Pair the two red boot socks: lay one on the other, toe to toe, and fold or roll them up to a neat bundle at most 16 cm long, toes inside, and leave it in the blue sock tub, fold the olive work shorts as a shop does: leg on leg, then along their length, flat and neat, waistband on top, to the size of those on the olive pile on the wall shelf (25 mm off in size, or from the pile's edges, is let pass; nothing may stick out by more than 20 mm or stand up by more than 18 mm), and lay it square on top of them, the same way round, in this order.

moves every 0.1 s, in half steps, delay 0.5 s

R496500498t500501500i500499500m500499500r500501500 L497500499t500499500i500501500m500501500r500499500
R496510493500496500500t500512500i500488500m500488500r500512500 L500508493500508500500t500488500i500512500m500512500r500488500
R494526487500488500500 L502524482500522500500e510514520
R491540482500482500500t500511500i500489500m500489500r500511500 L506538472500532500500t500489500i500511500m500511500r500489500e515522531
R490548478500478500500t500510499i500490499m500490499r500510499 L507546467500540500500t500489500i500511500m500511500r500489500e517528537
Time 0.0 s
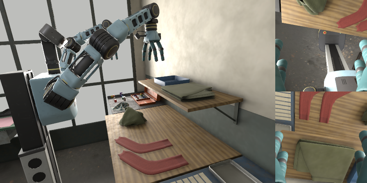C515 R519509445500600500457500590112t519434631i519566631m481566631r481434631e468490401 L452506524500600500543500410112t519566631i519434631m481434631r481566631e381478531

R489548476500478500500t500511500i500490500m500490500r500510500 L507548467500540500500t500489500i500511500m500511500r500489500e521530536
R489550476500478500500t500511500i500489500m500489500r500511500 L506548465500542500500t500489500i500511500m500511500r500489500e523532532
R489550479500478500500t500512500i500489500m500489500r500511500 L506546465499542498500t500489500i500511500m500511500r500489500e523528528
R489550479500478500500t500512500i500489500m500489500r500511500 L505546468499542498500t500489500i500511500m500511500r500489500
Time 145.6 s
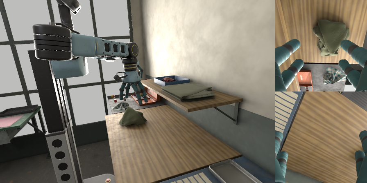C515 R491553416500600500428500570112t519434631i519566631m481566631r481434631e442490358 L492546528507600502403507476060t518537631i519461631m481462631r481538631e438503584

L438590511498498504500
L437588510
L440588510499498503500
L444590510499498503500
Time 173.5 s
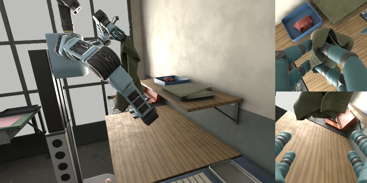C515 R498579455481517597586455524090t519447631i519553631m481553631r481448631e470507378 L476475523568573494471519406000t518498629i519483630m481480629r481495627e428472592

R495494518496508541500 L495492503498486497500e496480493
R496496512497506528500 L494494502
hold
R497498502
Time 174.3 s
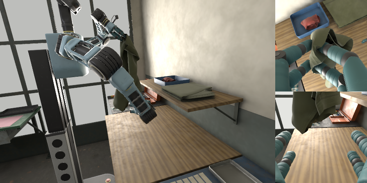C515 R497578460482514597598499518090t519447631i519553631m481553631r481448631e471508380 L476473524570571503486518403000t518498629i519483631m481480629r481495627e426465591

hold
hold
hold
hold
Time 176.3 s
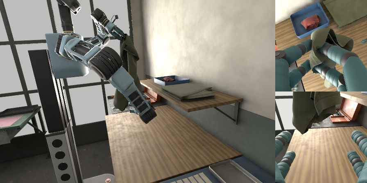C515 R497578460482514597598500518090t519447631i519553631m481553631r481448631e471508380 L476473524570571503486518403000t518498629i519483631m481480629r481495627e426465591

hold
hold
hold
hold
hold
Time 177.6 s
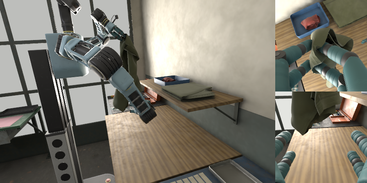C515 R497578460482514597598500518090t519447631i519553631m481553631r481448631e471508380 L476473524570571503486518403000t518498629i519483631m481480629r481495627e426465591

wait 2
R493494519503500501500t500505500i500491500m500495500r500509500
R490490540506498501500i500490500
R487486556508498502500t500505500i500495500m500495500r500504500
R485484562510498501500t500505500i500496500m500495500r500504500
R485484562510498501500t500505500i500497500m500495500
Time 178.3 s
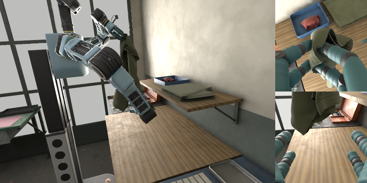C515 R497578460482514597598500518090t519447631i519553631m481553631r481448631e471508380 L476473524570571503486518403000t518498629i519483631m481480629r481495627e426465591

R485484562510498501500t500502500
R485484562509498503500t500510500i500484499m500485500r500515499
R485486562509498503500t500504500i500494500m500494500r500505500
R485484562509498503500t500512499i500485499m500484499r500515499
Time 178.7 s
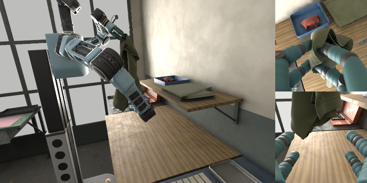C515 R495577466481511598598500519078t519452631i519546631m481548631r481454631e472509382 L476473524570571503486518403000t518498629i519483631m481480629r481495627e426465591

R486484559510498501500t500496500i500507500m500505500r500494500
R488488541
R493494522
Rt500497500
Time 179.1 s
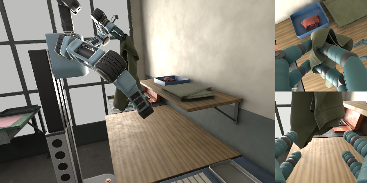C515 R493574477480505598598500520063t519459631i519538631m481540631r481461631e474511385 L476473524570571503486518403000t518498629i519483631m481480629r481495627e426465591

hold
hold
L497498499
hold
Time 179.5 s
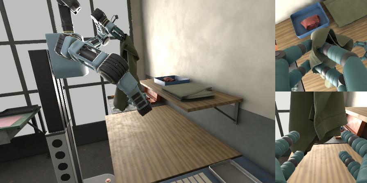C515 R492572485479500598598500521065t519458631i519540631m481540631r481460631e476514390 L476473524570571503486518403000t518498629i519483631m481480629r481495627e426464591

hold
hold
hold
hold
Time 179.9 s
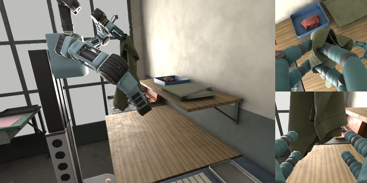C515 R491572486479500598598500521070t519457631i519543631m481543631r481458631e476514390 L476473524570571503486518403000t518498629i519483631m481480629r481495627e426465591

hold
hold
R496500517500494500500t500511500i500489500m500490500r500510500
R497500533500490500500t500506500i500491500m500491500r500509500
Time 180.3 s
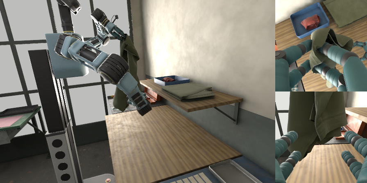C515 R491572486479500598598500521070t519457631i519543631m481543631r481458631e476514390 L476473524570571503486518403000t518498629i519483631m481480629r481495627e426465591

R497502547500488500500t500504500i500496500m500496500r500504500
R498502552500488500500t500505500i500495500m500495500r500505500
R498504552500486500500t500509499i500488498m500488498r500512498
R497502550499486498500t500504500i500496500m500496500r500503500
R497502550499486498500t500508499i500487498m500487498r500513498
R497502550499488498500t500498501i500503501m500503501r500497501
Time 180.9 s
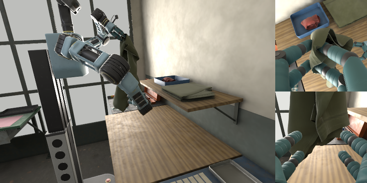C515 R491572489475500597597500525056t519464631i519536631m481536631r481464631e477514392 L476473524570571503486518403000t518498629i519483631m481480629r481495627e426465591

R493502548500492500500t500498500r500497500
R488500548m500506501
R483500547498498501500e507504536
R481498548
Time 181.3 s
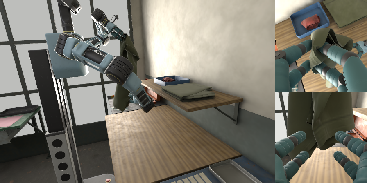C515 R491573497468500595595500532043t519470631i519529630m481529631r481471631e480517400 L476473524570571503486518403000t518498629i519483631m481480629r481495627e426464591

R482498545
R482500542
R486498530
hold
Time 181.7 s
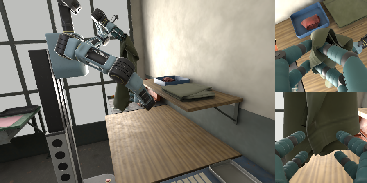C515 R490573505463500593593500537047t519468631i519531631m481531631r481469631e481518408 L476473524570571503486518403000t518498629i519483631m481480629r481495627e426464591

R496498505
hold
hold
hold
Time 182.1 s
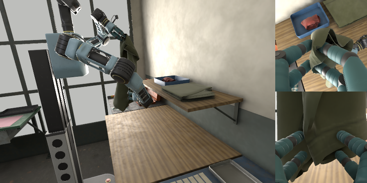C515 R487573513463500593593500537048t519468631i519532631m481531631r481468631e482519413 L476473524570571503486518403000t518498629i519483631m481480629r481495627e426464591

hold
hold
hold
R498498497
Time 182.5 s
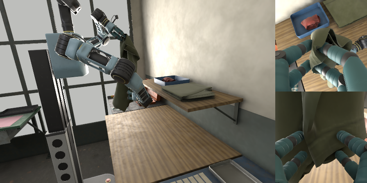C515 R487573514463500593593500537048t519468631i519532631m481531631r481468631e482519414 L476473524570571503486518403000t518498629i519483631m481480629r481495627e426464591

hold
hold
hold
hold
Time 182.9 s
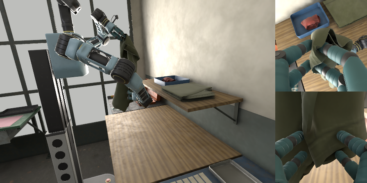C515 R487573514463500593593500537048t519468631i519532631m481531631r481468631e482519414 L476473524570571503486518403000t518498629i519483631m481480629r481495627e426464591

hold
hold
hold
hold
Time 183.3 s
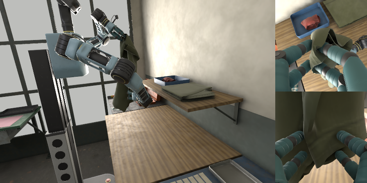C515 R487573514463500593593500537048t519468631i519532631m481531631r481468631e482519414 L476473524570571503486518403000t518498629i519483631m481480629r481495627e426464591

hold
hold
hold
R496500500t500505500i500495500m500495500r500505500
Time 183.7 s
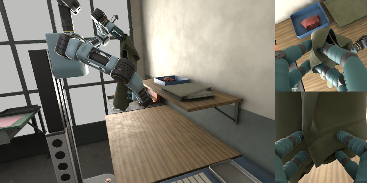C515 R487573514463500593593500537048t519468631i519532631m481531631r481468631e482519414 L476473524570571503486518403000t518498629i519483631m481480629r481495627e426464591

hold
R494500502i500495500m500495500
R494498502t500505500i500494500m500494500r500505500
R495498503t500505500i500494500m500494500r500505500
R495498503t500505500i500494500m500494500
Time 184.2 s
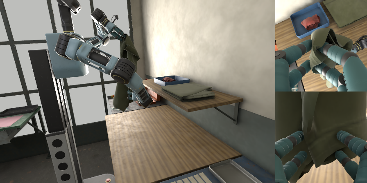C515 R487573514463500593593500537048t519468631i519532631m481531631r481468631e482519414 L476473524570571503486518403000t518498629i519483631m481480629r481495627e426464591

R495498503t500505500i500494500m500494500r500505500
Rt500505500i500494500m500494500r500504500
R494498502t500505500i500494500m500494500r500504500
R494498502t500505500i500494500m500494500r500504500
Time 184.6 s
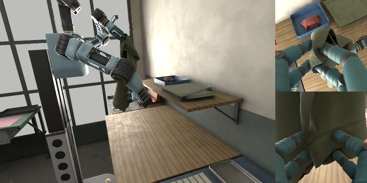C515 R487573514463500593593500537037t519473631i519527631m481527631r481473631e482520414 L476473524570571503486518403000t518498629i519483631m481480629r481495627e426464591

R495498503t500505500i500494500m500494500r500504500
R495498503t500505500i500494500m500494500r500504500
R495500503t500505500i500494500m500494500r500504500
Rt500505500i500494499m500494499r500504500
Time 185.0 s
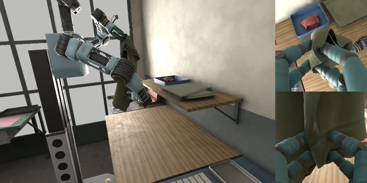C515 R486573515463500593593500537024t519479631i519520631m481520631r481478631e482520414 L476473524570571503486518403000t518498629i519483631m481480629r481495627e426464591

Rt500505500i500494499m500494499r500504500
R497498499t500505500i500494500m500494500r500499500
Rt500505500
Rt500505500i500495500m500495500
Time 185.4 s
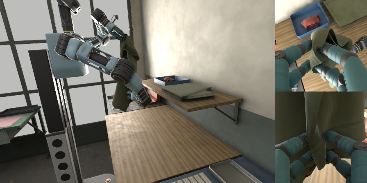C515 R486573516463500593593500537012t519485631i519513631m481513631r481483631e482520415 L476473524570571503486518403000t518498629i519483631m481480629r481495627e426464591

Rt500507499i500493499m500495500
Rt500504499i500495498m500498499r500501500
Rt500512494i500482491m500487493r500515495
Rt500520489i500470482m500476485r500527488
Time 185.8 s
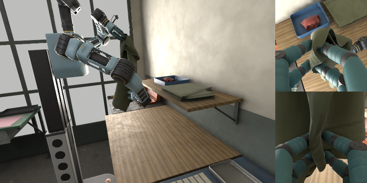C515 R485573516463500593593500537002t519490631i519508631m481507631r481486631e482520415 L476473524570571503486518403000t518498629i519483631m481480629r481495627e426464591

Rt500525485i500464475m500470478r500533482
Rr500532481
hold
hold
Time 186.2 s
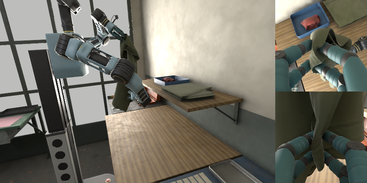C515 R485573516463500593593500537001t519491633i519508633m481503631r481484631e482520415 L476473524570571503486518403000t518498629i519483631m481480629r481495627e426464591

hold
hold
hold
R498486494504502488500 L496506512493502500500
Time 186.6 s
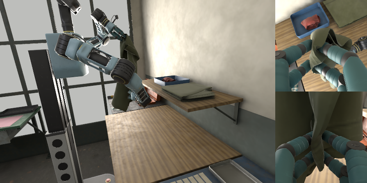C515 R485573516463500593593500537000t519491632i519507633m481502631r481486631e482520415 L476473524570571503486518403000t518498629i519483631m481480629r481495627e426464591

R500474486509502477500 L497514525485506503500
R502464482513504468500 L498522537478510502500
R501460480513504465500 L497524540474512505500
R501460480514504462500 L497526543474512505500
R501460480514504462500 L496526541474512505500
R503460479514504462500 L497526540476512504500
R503460479515504464500 L499526539476514504500
R502460477513504465500 L499526539474514505500
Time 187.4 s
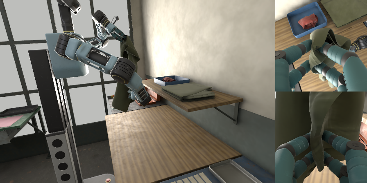C515 R486570514464500593593490536000t519491632i519507633m481502631r481486631e482518411 L476475527570572496483511402000t518498629i519483631m481480629r481496627e421469595

R500460478513504465500 L499526539474514505500
R500460478512502464500 L497526540474512505500
R500458478512502464500 L496528538476512504500
R502454477512502464500 L494530535479510504500
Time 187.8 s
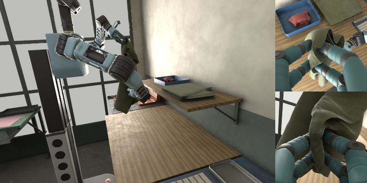C515 R487564511467501594589468532000t519491632i519507633m481502631r481486631e482515404 L476480534567572480476496403000t518498629i519483631m481480629r481496627e409479603

R502450477512502464500 L492534532484508505500
R502448477512502464500 L490536528487506506500
R502448477512502464500 L490538528490506507500
R502448477512504464500 L487538528490508507500
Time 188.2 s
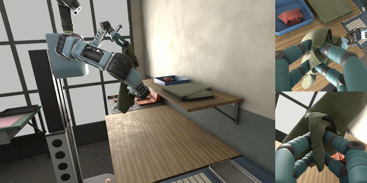C515 R487558508470501595582449527000t519491632i519507633m481501631r481487631e480513398 L476484540563569465469482407000t518498629i519483631m481480629r481496627e394484606

R502448477512504464500 L487538528488508508500
R500448478512504464500 L487540528488508508500
R499448477511502462500e489474472 L489538526488508508500
R499448477509502463500 L489540526491508508500
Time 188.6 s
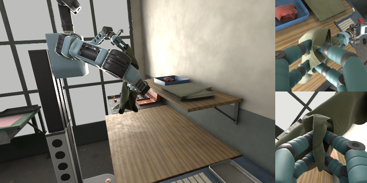C515 R488550505471501596569431522000t520492632i519507633m481501630r481487631e479509391 L475490545559567455465471411000t518498629i519483631m481480629r481496627e382485605

R502448477509502463500 L490538528490508507500
R502448477510502465500 L488540529490506507500
R502448477512502464500 L488538529488506508500
R500448478512502464500 L487538528489508509500
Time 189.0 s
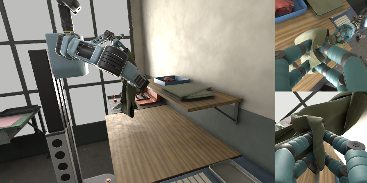C515 R489542501473501596554417515000t520492632i519507633m481501630r481487631e476506386 L474497550554565448462463415000t518498629i519483631m481480629r481496627e375484604

R500448478512502464500 L489538526489508509500
R499450484509502463500 L490542521491504508500
R498452489509502463500 L489544517491500508500
R497452492509502463500 L489546512492498510500
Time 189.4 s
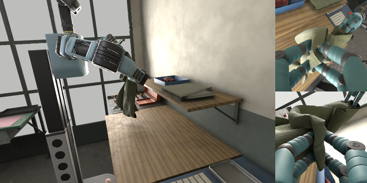C515 R489533498475501597536407510000t520492632i519507633m481501630r481487631e474502381 L472503555549564441460457419000t518498629i519483631m481480629r481496627e372484603

R496452493509502463500 L488546510490498511500
R497452492509502463500 L489546509492496513500
R497452492509502463500 L490546511492496513500
R496452493509502463500 L490546511493496512500
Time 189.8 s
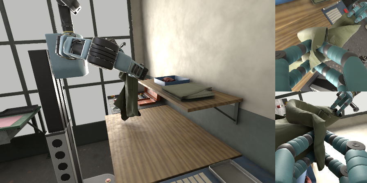C515 R489525495476500597515401504000t520492632i519507633m481501630r481487631e470499376 L470510559544562435459450424000t518498629i519483630m481480629r481496627e370484603

R496452493509502463500 L490548511492496510500
R496452493508502461500 L489548509492496510500
R496452493508502461500 L490548511490496511500
R497452492508502461500 L489546509490496511500
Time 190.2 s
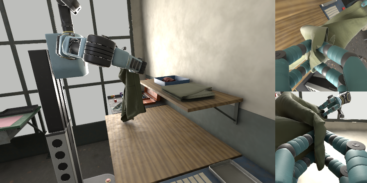C515 R489517494478501598494400499000t520492632i519507633m481501630r481487631e468497374 L469518561541561432463443427000t518498629i519483630m481480629r481496627e370484603

R496452493509502463500 L490546511492496513500
R497452492509502463500 L490546511493496512500
R497454492509502466500 L489544509492498510500
R497466495507502474500 L492532505495498508500
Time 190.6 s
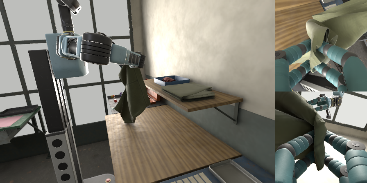C515 R489510493479501598473404495000t520492632i519507633m481501630r481487631e467495372 L468526563539560430468438429000t518497629i519483630m481480629r481496627e370484603

hold
hold
hold
L497498499
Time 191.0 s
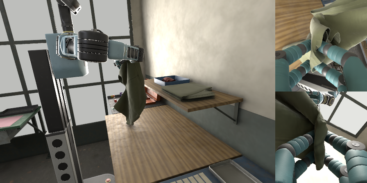C515 R489502492481500598453412491000t520492632i519507633m481501630r481487631e465494370 L467534565537559428474432432000t518497629i519483630m481480629r481496627e371485603

hold
hold
hold
hold
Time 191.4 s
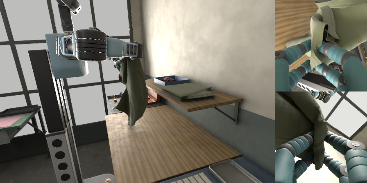C515 R489498492482500598443418489000t520492632i519507633m481501630r481487631e464493370 L466538566535558427477429433000t518497629i519483630m481480629r481496627e372486603

hold
hold
hold
hold
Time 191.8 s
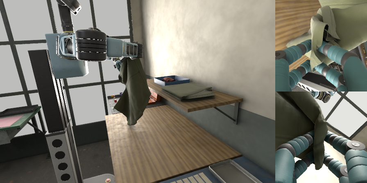C515 R489498492482500598444418489000t520492632i519507633m481501630r481487631e464493370 L466538566535558427477429433000t518497629i519483630m481480629r481496627e372486603

hold
hold
hold
hold
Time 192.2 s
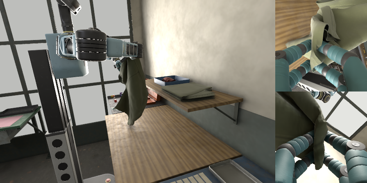C515 R489498492482500598444418489000t520492632i519507633m481501630r481487631e464493370 L466538566535558427477429433000t518497629i519483630m481480629r481496627e372486603

hold
hold
hold
hold
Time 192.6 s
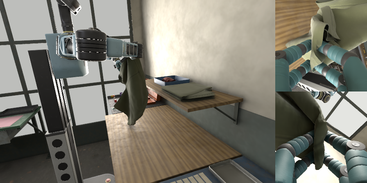C515 R489498492482500598444418489000t520492632i519507633m481501630r481487631e464493370 L466538566535558427477429433000t518497629i519483630m481480629r481496627e372486603

hold
hold
hold
hold
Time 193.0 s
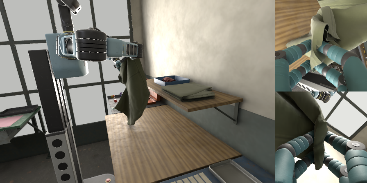C515 R489498492482500598444418489000t520492632i519507633m481501630r481487631e464493370 L466538566535558427477429433000t518497629i519483630m481480629r481496627e372486603

hold
hold
hold
hold
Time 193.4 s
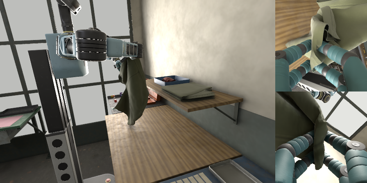C515 R489498492482500598444418489000t520492632i519507633m481501630r481487631e464493370 L466538566535558427477429433000t518497629i519483630m481480629r481496627e372486603

hold
hold
hold
hold
